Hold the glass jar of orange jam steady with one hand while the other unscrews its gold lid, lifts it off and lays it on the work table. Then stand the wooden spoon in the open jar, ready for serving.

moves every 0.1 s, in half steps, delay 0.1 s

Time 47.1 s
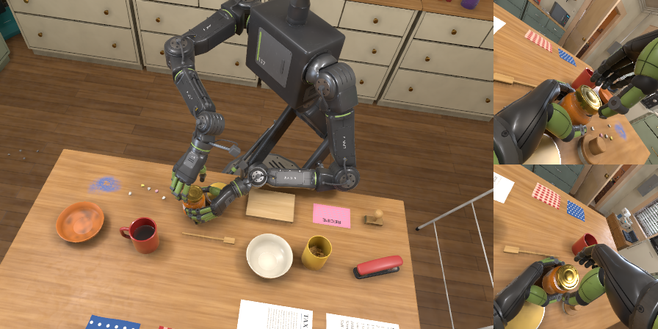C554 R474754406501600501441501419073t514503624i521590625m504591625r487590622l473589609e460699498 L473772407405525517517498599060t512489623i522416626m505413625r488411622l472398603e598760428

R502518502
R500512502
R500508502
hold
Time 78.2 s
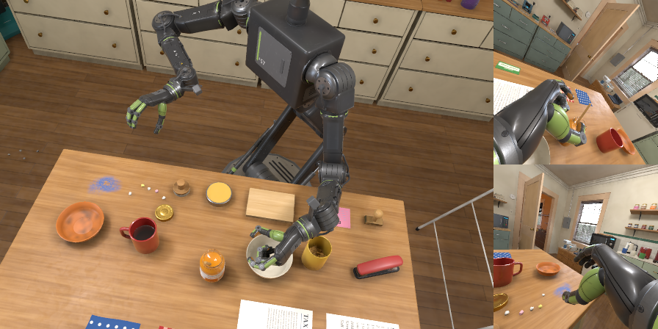C554 R433739455470567432426439473069t515505624i521589625m504589625r487589622l473587610e441721568 L515740352404526512512500599036t515488611i515419612m506456574r490460566l479461559e590763432

hold
hold
hold
hold
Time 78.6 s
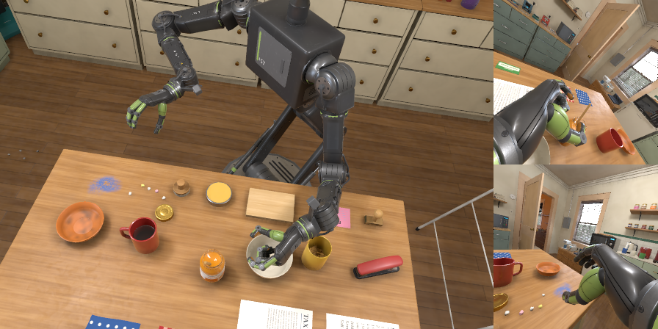C554 R433739455470567432426439473069t515505624i521589625m504589625r487589622l473587610e441721568 L515740352404526512512500599036t515488611i515419612m506456574r490460566l479461559e590763432

hold
hold
hold
hold
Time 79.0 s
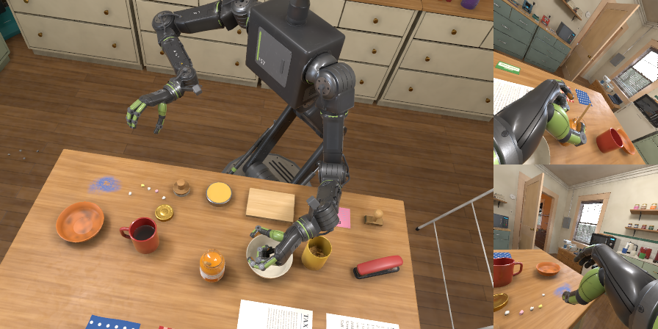C554 R433739455470567432426439473069t515505624i521589625m504589625r487589622l473587610e441721568 L515740352404526512512500599036t515488611i515419612m506456574r490460566l479461559e590763432

hold
hold
hold
hold
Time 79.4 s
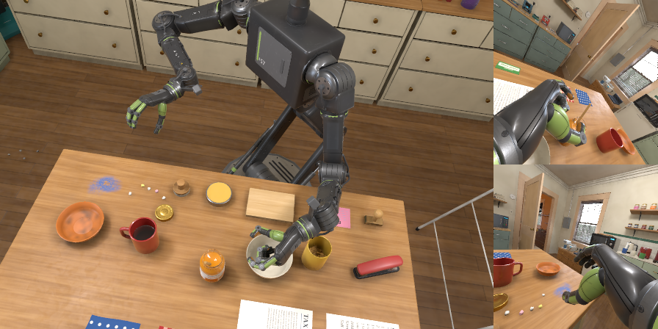C554 R433739455470567432426439473069t515505624i521589625m504589625r487589622l473587610e441721568 L515740352404526512512500599036t515488611i515419612m506456574r490460566l479461559e590763432

done
